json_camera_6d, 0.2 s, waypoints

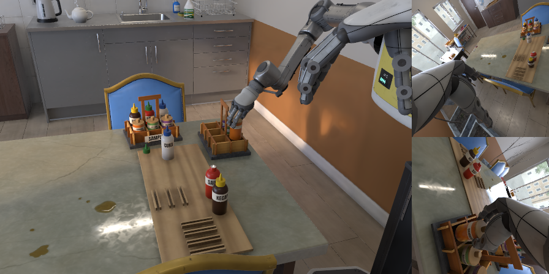R 126 -63 1453, -30 72 63, -64 34 -69, 42, tips 14 21 134, 26 80 135, 7 79 136, -12 46 60. L 202 -54 478, -1 88 47, 94 17 -30, 104, tips 9 10 133, 25 -112 135, 7 -113 135, -11 -113 131. Base. Camera 763, 1 -88 -47
{"right": {"position": [0.126, -0.063, 1.453], "rotation": [0.706, 0.610, -0.360, -0.644, 0.341, -0.685], "gripper": 0.042, "thumb": [0.014, 0.021, 0.134], "index": [0.026, 0.080, 0.135], "middle": [0.007, 0.079, 0.136], "ring": [-0.012, 0.046, 0.060]}, "left": {"position": [0.202, -0.054, 0.478], "rotation": [0.343, -0.438, 0.831, 0.939, 0.172, -0.297], "gripper": 0.104, "thumb": [0.009, 0.010, 0.133], "index": [0.025, -0.112, 0.135], "middle": [0.007, -0.113, 0.135], "ring": [-0.011, -0.113, 0.131]}, "base": [0.000, 0.000, 0.000]}

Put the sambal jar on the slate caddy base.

{"right": {"position": [0.126, -0.041, 1.464], "rotation": [0.706, 0.611, -0.359, -0.643, 0.341, -0.685], "gripper": 0.027, "thumb": [0.016, 0.045, 0.128], "index": [0.025, 0.068, 0.133], "middle": [0.007, 0.068, 0.132], "ring": [-0.012, 0.046, 0.060]}, "left": {"position": [0.202, -0.055, 0.479], "rotation": [0.343, -0.439, 0.831, 0.939, 0.173, -0.297], "gripper": 0.104, "thumb": [0.009, 0.010, 0.133], "index": [0.025, -0.112, 0.135], "middle": [0.007, -0.113, 0.135], "ring": [-0.011, -0.113, 0.131]}, "base": [0.000, 0.000, 0.000]}
